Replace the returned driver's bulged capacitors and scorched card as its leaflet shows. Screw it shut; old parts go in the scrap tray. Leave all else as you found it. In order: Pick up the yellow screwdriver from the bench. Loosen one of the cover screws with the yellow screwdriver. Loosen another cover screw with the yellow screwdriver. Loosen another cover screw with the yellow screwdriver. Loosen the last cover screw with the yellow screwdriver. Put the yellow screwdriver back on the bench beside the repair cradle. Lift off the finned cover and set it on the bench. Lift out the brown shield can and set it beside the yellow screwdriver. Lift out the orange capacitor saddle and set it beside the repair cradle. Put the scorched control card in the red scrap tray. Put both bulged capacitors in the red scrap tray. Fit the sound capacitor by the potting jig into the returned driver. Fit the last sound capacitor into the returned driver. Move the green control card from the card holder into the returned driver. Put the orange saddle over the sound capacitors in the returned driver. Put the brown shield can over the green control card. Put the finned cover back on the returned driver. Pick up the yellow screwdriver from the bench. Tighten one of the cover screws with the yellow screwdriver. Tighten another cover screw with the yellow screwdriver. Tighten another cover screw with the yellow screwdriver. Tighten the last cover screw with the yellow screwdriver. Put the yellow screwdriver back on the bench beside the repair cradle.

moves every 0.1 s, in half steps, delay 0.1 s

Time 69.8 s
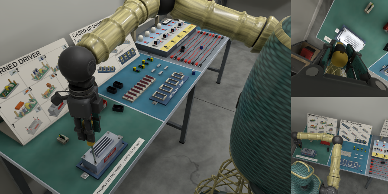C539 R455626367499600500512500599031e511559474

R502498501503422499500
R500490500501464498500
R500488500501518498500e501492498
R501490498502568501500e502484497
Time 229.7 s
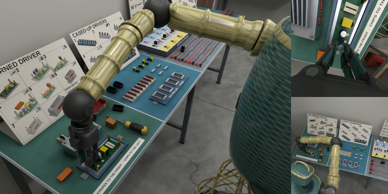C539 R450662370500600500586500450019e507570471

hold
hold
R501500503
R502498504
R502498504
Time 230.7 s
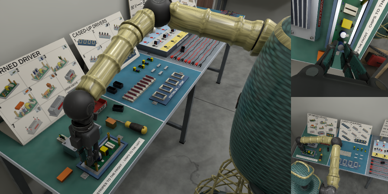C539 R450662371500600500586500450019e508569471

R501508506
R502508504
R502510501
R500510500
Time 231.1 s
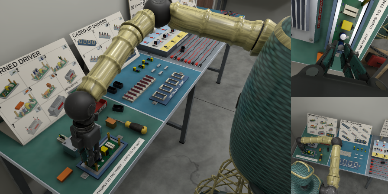C539 R451663372500600500586500450019e508570472

R500510500
R500512500
R500516500
R500500500
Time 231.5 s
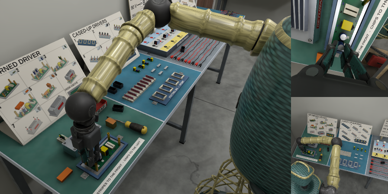C539 R451664372500600500586500450019e508570472

hold
hold
hold
hold
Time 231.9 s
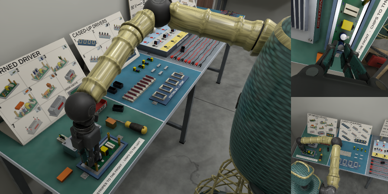C539 R451664372500600500586500450019e508569472

hold
R500500500
R500496500
R502494501
R503494502
R503498502
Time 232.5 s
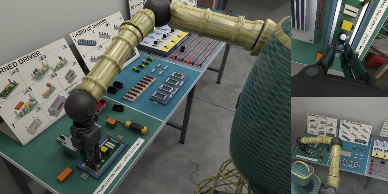C539 R451664372500600500586500450019e508569472

R501504503
R499510502
R498512499
R500500500
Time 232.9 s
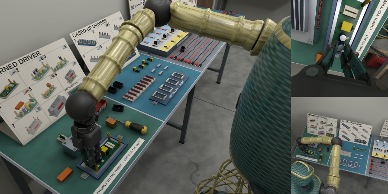C539 R451664372500600500586500450019e508569472

hold
hold
hold
hold
hold
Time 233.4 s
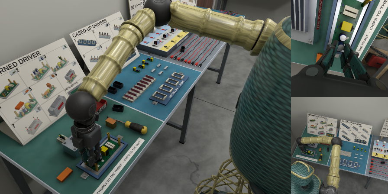C539 R451664372500600500586500450019e508569472

R501500498
R501496498
R498494499
R498494496
R497498493
R497504493
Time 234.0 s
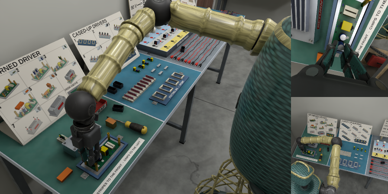C539 R451663372500600500586500450019e508568472

R499508497
R500510500
R501510503
R500514500
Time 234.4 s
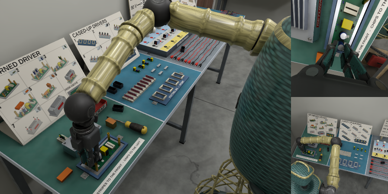C539 R451664371500600500586500450019e508569471

R500514500
R500512500e499514502
R502510501
R502514501
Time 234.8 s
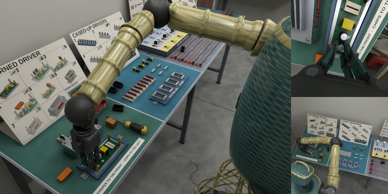C539 R451667371500600500586500450019e507570470

R500500500
hold
hold
hold
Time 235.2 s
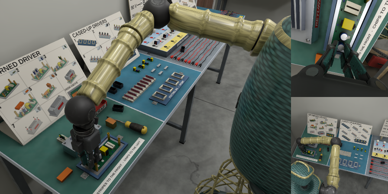C539 R450667371500600500586500450019e507570470

hold
hold
R500498500
R502494501
R501492503
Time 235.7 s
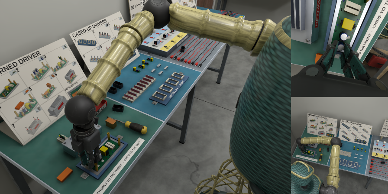C539 R451667371500600500586500450019e507570471

R500494504
R501498506
R500504504
R501510503
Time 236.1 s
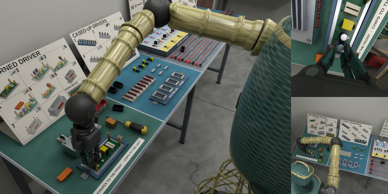C539 R451666372500600500587500450019e508570471

R501512503
R501512503
R500500500
hold
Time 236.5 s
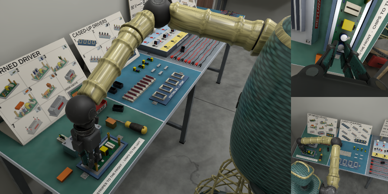C539 R451667372500600500586500450019e507570471

hold
hold
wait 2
R501498503
R501494503
